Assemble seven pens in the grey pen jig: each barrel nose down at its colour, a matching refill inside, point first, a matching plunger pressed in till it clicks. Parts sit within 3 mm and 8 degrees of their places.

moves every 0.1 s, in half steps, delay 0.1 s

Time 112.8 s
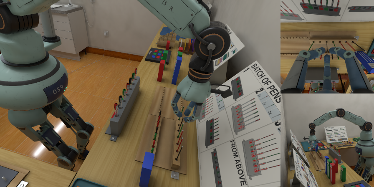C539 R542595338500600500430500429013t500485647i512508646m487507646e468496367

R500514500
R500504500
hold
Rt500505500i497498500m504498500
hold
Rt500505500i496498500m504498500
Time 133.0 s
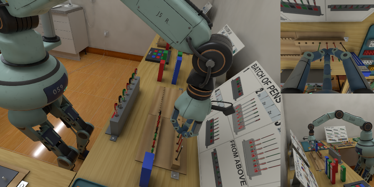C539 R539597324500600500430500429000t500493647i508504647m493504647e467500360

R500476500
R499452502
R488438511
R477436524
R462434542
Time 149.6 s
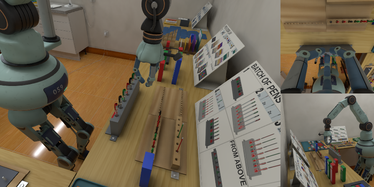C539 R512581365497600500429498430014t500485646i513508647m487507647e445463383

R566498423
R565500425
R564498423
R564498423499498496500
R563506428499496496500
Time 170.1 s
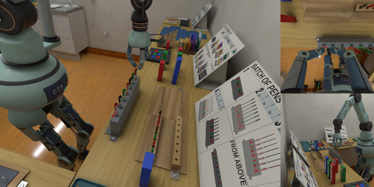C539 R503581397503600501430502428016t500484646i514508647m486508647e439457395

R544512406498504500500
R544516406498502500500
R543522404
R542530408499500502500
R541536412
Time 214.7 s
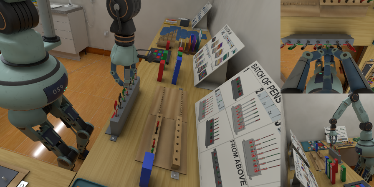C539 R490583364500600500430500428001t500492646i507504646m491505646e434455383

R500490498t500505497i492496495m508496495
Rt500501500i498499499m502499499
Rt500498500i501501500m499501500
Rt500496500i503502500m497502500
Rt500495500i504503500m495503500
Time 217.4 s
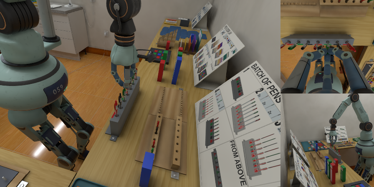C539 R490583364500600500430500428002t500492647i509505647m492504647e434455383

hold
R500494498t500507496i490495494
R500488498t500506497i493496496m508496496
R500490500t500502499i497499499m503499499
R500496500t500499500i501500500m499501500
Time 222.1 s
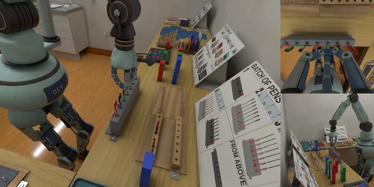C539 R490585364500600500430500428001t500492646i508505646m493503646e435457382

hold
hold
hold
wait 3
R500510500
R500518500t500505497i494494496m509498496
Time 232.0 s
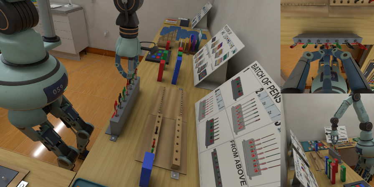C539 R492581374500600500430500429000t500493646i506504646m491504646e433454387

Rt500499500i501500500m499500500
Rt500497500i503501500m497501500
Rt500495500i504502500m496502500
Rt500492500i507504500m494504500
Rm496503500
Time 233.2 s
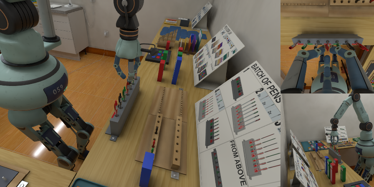C539 R492581374500600500430500429017t500483646i514508646m485508646e434455386

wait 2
R500508498
R500516498
R500520500
R500518500
R498512500
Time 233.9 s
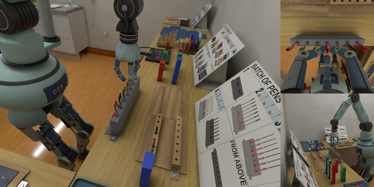C539 R492585374499600501430500429017t500483646i514508646m485508646e436456386

hold
R500500500
Rt500504500i497498500m504498500
hold
Ri497498500m504498500
Rt500504500i496498500m504498500
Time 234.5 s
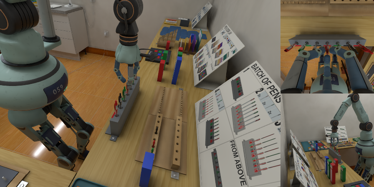C539 R492586374500600500430500429013t500486646i513507646m487507647e437457386

Rt500504500m504498500
Ri496498500m504498500
Rt500504500i496498500m504497500
Rt500502500i496498500m501500499
Rt500502499i497498498m504498497
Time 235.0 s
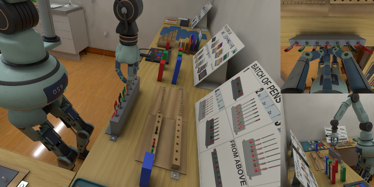C539 R492586374500600500430500429004t500491646i509505647m492505647e437457386

Rt500505497i493496495m508495495
Rt500506496i492495494m510494494
R500504500t500505497i494497496m508495496
R500506500m507496496
R500508500
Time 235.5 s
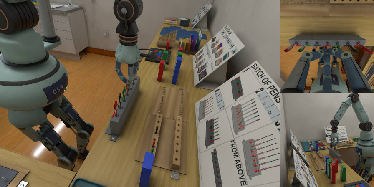C539 R492586374500600500430500429001t500491646i508504646m492504646e437457386

R500508500
R500506500
R500502500t500506497i492496496m508495496
R500496500t500507497i491495495m509494495
R500490500t500507496
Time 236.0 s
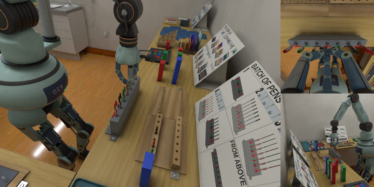C539 R492587374500600500430500429001t500491646i508504646m493504646e438457386

R500484500m510494494
R500484500
R500490500
hold
hold
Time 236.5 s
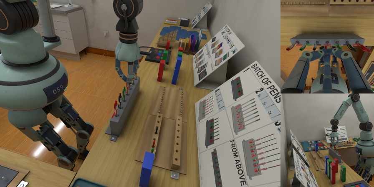C539 R492584374500600500430500429001t500492645i508504646m493504646e435456386

hold
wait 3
R500510500
R500518500t500505497i493497496m507495495
Rt500502499i498499499m503498499
R502504500t500499500i501501500m499501500
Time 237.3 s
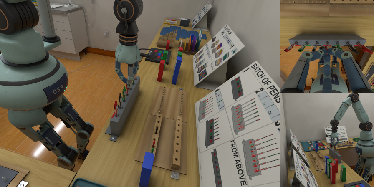C539 R492586374499600500430500429001t500491645i508504646m493504646e437457386

Rt500497500i503502500m497502500
Rt500495500i504502500m496503500
Rt500493500i505503500m494503500
Rt500495501
Ri503502501
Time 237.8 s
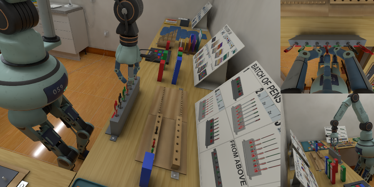C539 R492586374500600500430500429013t500485646i512507646m488507646e437457386

R498496500
R498474500499498496500
R501448498498496492500
R514440480498496490500
R530450460498500492500
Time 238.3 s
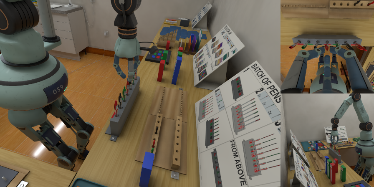C539 R493579373504600500431502427017t500483647i514508647m485508646e432454387

R549478437497504497500
R562506422498504500500
R565526417499504502500
R563536420
R560548422500502502500
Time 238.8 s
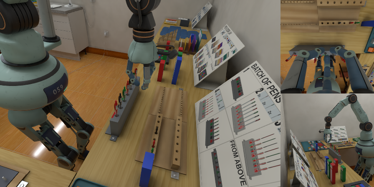C539 R507578354505600498429502429017t500483647i514508647m485508646e438459380

R555558430501500504500
R551572437501498506500
R542578449501498506500
R526572469
R513560485500500500500
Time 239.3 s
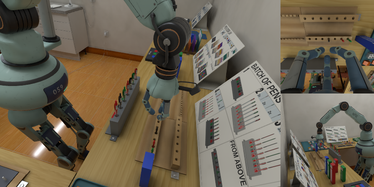C539 R520595338499600501430500429017t500483647i514508647m485508646e456478368

R503534495
hold
R500500500
hold
hold
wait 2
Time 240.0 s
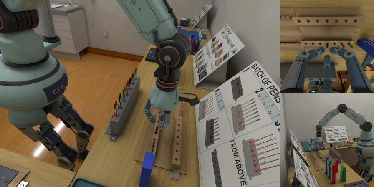C539 R521601337500600500430500429017t500483647i514508647m485508646e460484366

R500514500
R502528500
R502532501
R500528502
R500526500
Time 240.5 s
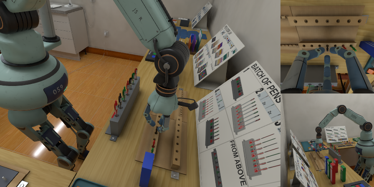C539 R521607337500600501430500429017t500483647i514508647m485508646e462486365

R500524500
R500516500
hold
hold
Rt500505500i495498500m504498500
hold
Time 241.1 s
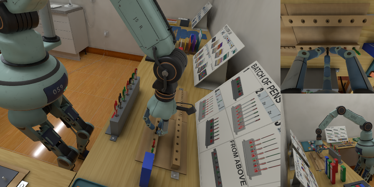C539 R521611337500600500430500429017t500484647i514508647m485508646e463489364

Rt500505500i495497500m504498500
Rt500505500i495497500m504498500
Rt500505500i495497500m504498500
Rt500505500i495497500m504498500
Rt500501499i498499499m501499499
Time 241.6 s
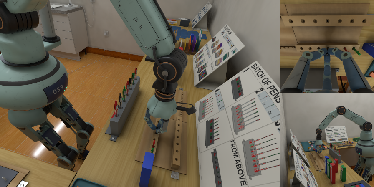C539 R521611337500600500430500429004t500491647i508505648m490506647e463489364

Rt500504497i493496495m506496496
Rt500508495i488493492m512493493
Rt500511494i486492490m514492491
Ri487493492
R500496500
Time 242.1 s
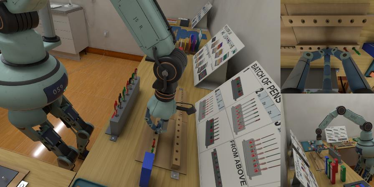C539 R521611337500600500430500429000t500492646i506503646m491505646e463489364

R500478500
R497456503
R488440519
R478432538
R471430552
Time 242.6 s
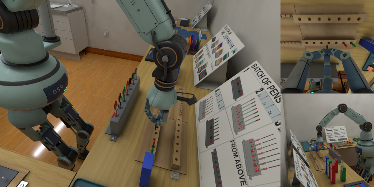C539 R520601340500600500430500429000t500492646i506503646m491505646e460483366

R467428559
R465428562
R464434564
R459440569
R458448574
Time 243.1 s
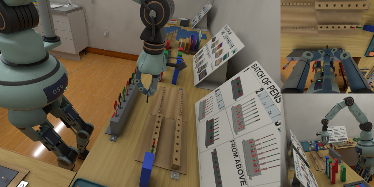C539 R510582356500600500430500429000t500493646i506503646m491505646e447466377

R459462571
R459472571
R459482571i487495493
R461488571
R465496560
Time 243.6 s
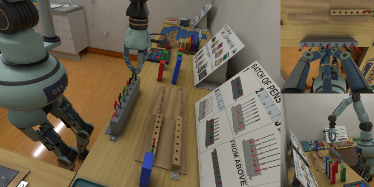C539 R499573376500600500430500429000t500493646i506503646m491505646e434455387

R472500548
R486500526
R496500509
hold
hold
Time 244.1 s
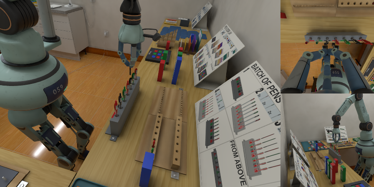C539 R494573384500600500430500429000t500493646i506503646m491505646e429452391

hold
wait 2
R503508497
R507514496
R507516496
R501512498
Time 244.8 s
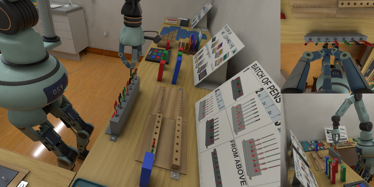C539 R495575384500600500430500429000t500493646i506503646m491505646e431453390

R498510500
R498510500
R500508500
hold
hold
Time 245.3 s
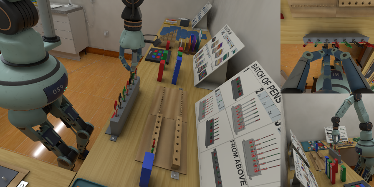C539 R495577384500600500430500429000t500493646i506503646m491505646e432454390

hold
R500508502
R499518502
R499520502
R500518502t500507496i490496494m510493493
Rt500502499i497499498m504498498
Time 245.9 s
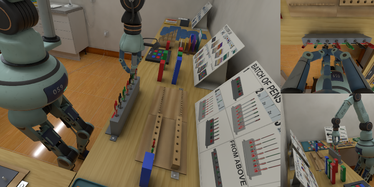C539 R495581384500600500430500429000t500493646i506503646m491505646e434455390

R500504500t500499500i501501500m499501500
Rt500497500i503502500m498502500
Rt500495500i504502500m496502500
Rt500492500i508504500m494503500
Rt500494500i506504500m496502500
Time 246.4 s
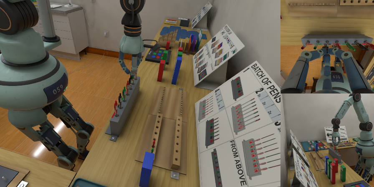C539 R495582384500600500430500429008t500489646i509505646m488507646e435455390

Rm498501500
Ri501501500
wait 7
R498506500
R496510501t500504500i496498500m504498500
hold
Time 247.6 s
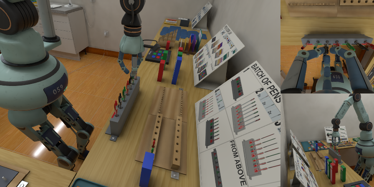C539 R495582384500600500430500429017t500484646i514508646m485508646e435455390

Ri496498500m504498500
Rt500504500i496497500m504498500
Ri496497500m504498500
Rt500504500i496497500m504498500
Rt500504501i496497500m504497500
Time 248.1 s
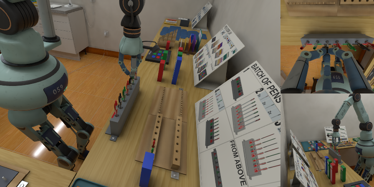C539 R494583384500600500430500429005t500489646i509505647m490506647e436456390

Rt500501500i498499499m502499499
Rt500503498i494497496m506496496
Rt500506495i490494493m510494493
Rt500508495i489494493m511494493
R502496500
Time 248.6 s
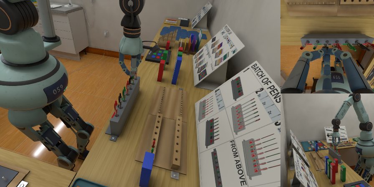C539 R494583384500600500430500429002t500491646i507504646m492504646e436456390

R504490499t500505498i492496496m508496496
Rt500502500i497499499m503499499
Rt500499500i501501500m499500500
Rt500497500i503502500m497501500
Rt500495499i504502499m496502499
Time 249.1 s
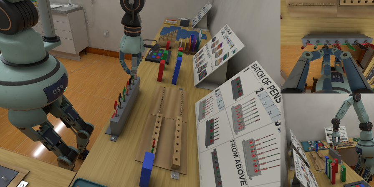C539 R495581384500600500430500429003t500490647i508504647m492505647e435455390

Rt500493500i507504500m494504500
Rt500496500i505503500
Rm497502501
hold
hold
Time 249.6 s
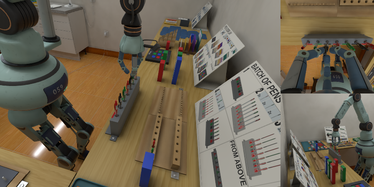C539 R495582384500600500430500429017t500484646i514508646m485508647e435455390

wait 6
R500508500
R498516500
R500520500
R500518502
R500512502
hold
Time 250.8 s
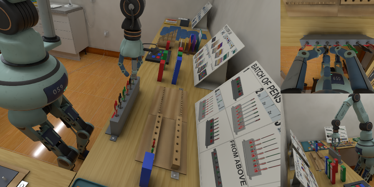C539 R495585384500600500430500429017t500484646i514508646m485508647e438457390

hold
Rt500504500i496498500m505497499
hold
Rm505497500
Rt500504500i496498500m504498500
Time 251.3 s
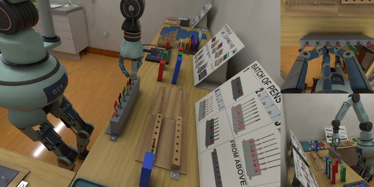C539 R495586384500600500430500429010t500487646i512506646m489506646e438457390

Rt500504500i496498500m504498500
Rt500504500i496498500m505498500
Rt500504500i495498500m505498500
Rt500501499i497499498m503499498
Rt500504497i493496495m507496495
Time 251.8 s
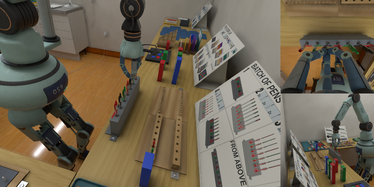C539 R495586384500600500430500429003t500491647i509505648m493504648e438457390

Rt500507495i489494492m511494492
Rt500508496i489494493m511494493
R500504500
R500508500t500507497
R500508500
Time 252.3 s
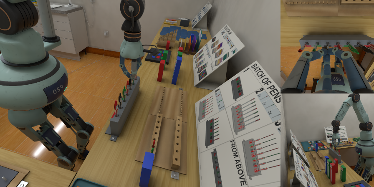C539 R495586384500600500430500429001t500492646i508504646m493503646e438457390

R500508500
R500508500
hold
R500500500
R500492500
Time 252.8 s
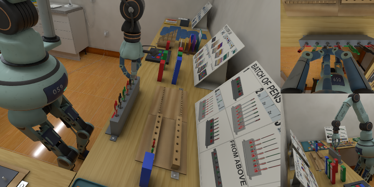C539 R495587384500600500430500429000t500492646i508504646m493503646e439457390

R500486500
R500484500
R500490500
hold
hold
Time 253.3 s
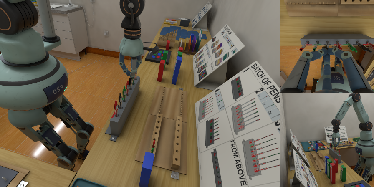C539 R495584384500600500430500429001t500491646i508504646m493503646e437456390

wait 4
R500488500
R501480498t500505497i492496496m508497496
R501484498t500502499i497499499m503499499
R500494500t500499500i501500500m499500500
Rt500497500i503501500m497501500
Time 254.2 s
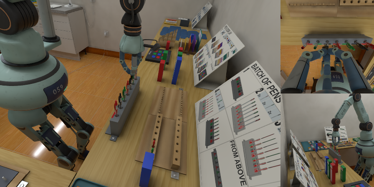C539 R495581384500600500430500429001t500491646i508504646m493504646e435455390

Rt500495500i504502499m496502499
Rt500493500i505504500m493504500
Rt500495500i504503500m495504500
Rt500497501
hold
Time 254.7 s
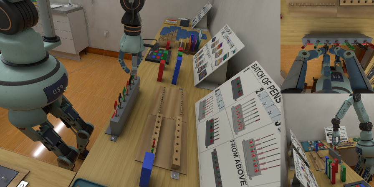C539 R495581384500600500430500429015t500484646i513507646m487507646e435455390

hold
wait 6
R500510500
R500520500
R500524500
R502520500
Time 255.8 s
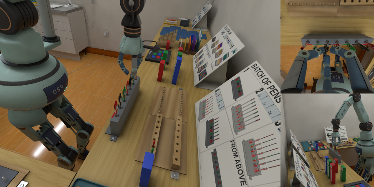C539 R495583384499600500430500429017t500483647i514508646m486508646e436456390

R500512498
hold
hold
Rt500506500i496498501m503498501
hold
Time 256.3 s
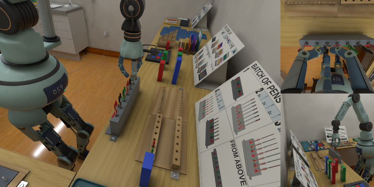C539 R495586384500600500430500429017t500483647i514508646m486508646e438457389

Rt500506499i496498500m504498500
Rt500506500i495497500m505497500
Rt500505500i495497500m505497500
Rt500505500i495497500m505497500
Rt500501499i498499499m502499499
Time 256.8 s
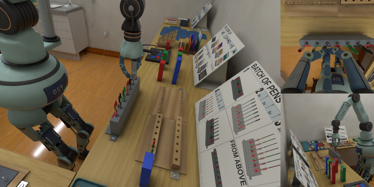C539 R495586384500600500430500429003t500492647i509505648m491505648e438457389

Rt500504497i494497496m506496496
Rt500508495i490495493m510494493
Rt500510495i488493492m512493492
Ri489494493
R500504500
